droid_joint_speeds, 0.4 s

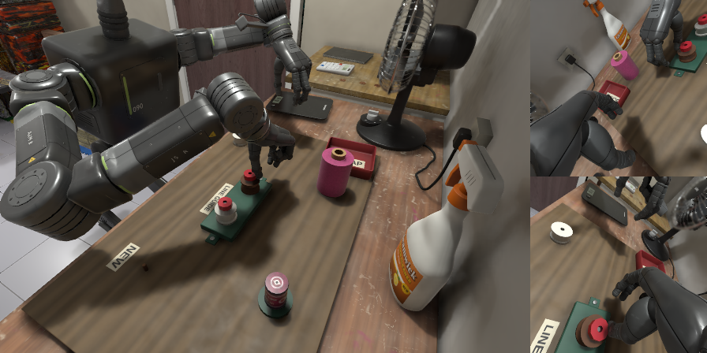R joints 92 35 -63 91 98 -78 -24, 530 -75 77, 0 0 -100, 19 98 0, 40, tips 12 18 124, 24 73 126, 7 73 125, -10 40 66, -22 39 59. L joints 106 51 -67 118 81 -85 42, 480 150 147, 0 0 -100, -90 43 0, 62, tips 15 -9 124, 24 -85 126, 6 -85 125, -10 -40 66, -21 -39 59. Torso joints 174. Base. Camera 742 -507 459, -34 68 -65, 89 46 2

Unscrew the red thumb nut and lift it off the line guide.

[-0.02, 0.19, -0.01, 0.33, 0.02, 0.05, 0.16, 0.62, 0.004, 0.002, 0.002, 0.000, 0.000, 0.000, 0.000, 0.000, 0.000, 0.000, 0.000, 0.000, 0.000, 0.000, 0.000, -0.01, 0.00, -0.01, -0.01, -0.01, 0.01, 0.00, 0.36, 0.000, 0.000, 0.000, 0.000, 0.000, 0.000, 0.000, 0.000, 0.000, 0.000, 0.000, 0.000, 0.000, 0.000, 0.000, 0.003, 0.000, 0.000, 0.000]
